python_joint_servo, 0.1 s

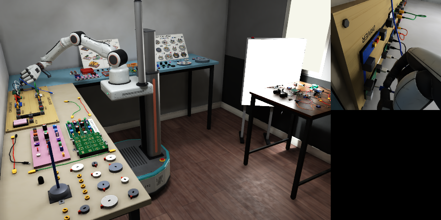R joints 49 62 62 -78 -94 14, 738 -386 914, 90 1 -45, 0 100 3, 0, tips 24 53 156, 26 78 158, 9 64 89, -15 62 79, -31 59 72. Torso joints 529. Base. Camera 618 1889 1516, -41 -83 -39, -89 45 -2
arm.servo_j([0.853, 1.090, 1.079, -1.360, -1.638, 0.239])
arm.gripper.move(0.000)
arm.move_thumb(0.024, 0.053, 0.156)
arm.move_index(0.026, 0.078, 0.158)
arm.move_middle(0.009, 0.064, 0.089)
arm.move_ring(-0.015, 0.062, 0.079)
arm.move_little(-0.031, 0.059, 0.072)
torso.move(0.529)
base.move(0.000, 0.000, 0.000)

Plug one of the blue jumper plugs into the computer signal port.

arm.servo_j([0.854, 1.104, 1.067, -1.362, -1.641, 0.234])
arm.move_thumb(0.026, 0.064, 0.151)
arm.move_index(0.028, 0.068, 0.152)
arm.move_middle(0.009, 0.064, 0.088)
arm.move_ring(-0.015, 0.062, 0.078)
